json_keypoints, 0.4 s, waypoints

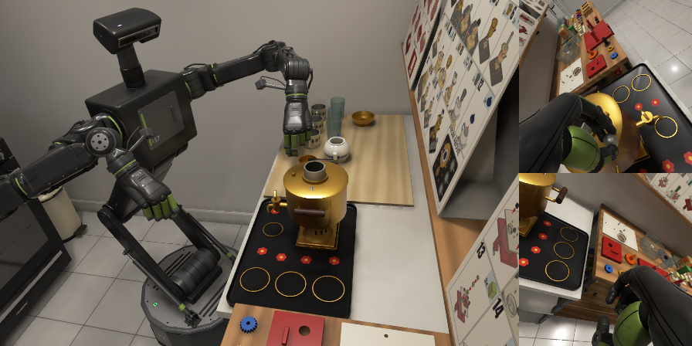R 392 -300 257, 0 0 -100, 100 0 0, 8, tips 17 31 106, 18 64 108, 7 43 74, -10 41 66, -22 39 60. L 537 77 266, -1 1 -100, -44 90 1, 10, tips 15 -33 125, 24 -58 125, 6 -57 125, -10 -43 56, -22 -42 51. Base. Camera 1024 -708 827, -51 65 -56, 83 55 -12
{"right": {"points": [392.2, -300.3, 376.6, 378.1, -300.4, 256.6, 405.6, -300.3, 256.5], "thumb": [17.5, 30.8, 106.2], "index": [17.6, 63.6, 107.8], "middle": [6.6, 43.0, 73.9], "ring": [-10.2, 40.5, 66.1], "little": [-21.7, 38.8, 59.5]}, "left": {"points": [538.4, 76.1, 385.6, 530.4, 90.4, 265.8, 543.4, 63.8, 265.4], "thumb": [15.3, -32.7, 124.5], "index": [24.0, -57.9, 125.1], "middle": [5.9, -56.5, 125.4], "ring": [-10.2, -42.7, 56.2], "little": [-22.3, -42.2, 50.7]}, "base": [0.0, 0.0, 0.000]}

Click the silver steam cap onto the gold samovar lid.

{"right": {"points": [392.4, -301.3, 376.3, 378.1, -301.3, 256.3, 405.8, -301.3, 256.2], "thumb": [16.8, 30.7, 106.9], "index": [17.6, 63.5, 107.7], "middle": [6.6, 43.0, 74.1], "ring": [-10.2, 40.6, 66.3], "little": [-21.5, 38.8, 59.5]}, "left": {"points": [572.2, 18.7, 380.5, 567.7, 29.2, 260.7, 574.4, 10.3, 260.4], "thumb": [15.6, -42.3, 122.0], "index": [23.3, -53.5, 123.5], "middle": [6.4, -52.5, 123.6], "ring": [-10.3, -42.8, 56.1], "little": [-22.0, -42.2, 50.5]}, "base": [0.0, -0.1, 0.000]}
